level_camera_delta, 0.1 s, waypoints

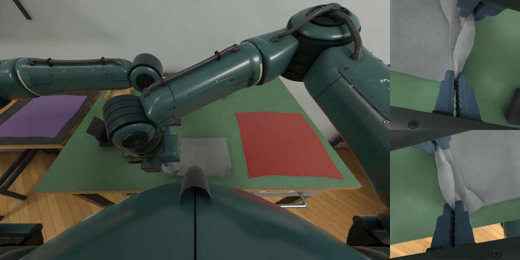R -85 351 180, 4 98 20, 100 -5 2, 3. L -90 352 266, 4 100 -2, -100 4 -3, 5. Base. Head 0 50. Camera 1228, 0 77 64, 100 0 0

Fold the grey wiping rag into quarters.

R538468502498500505497 L537467501498500505501 B500500500 E501500
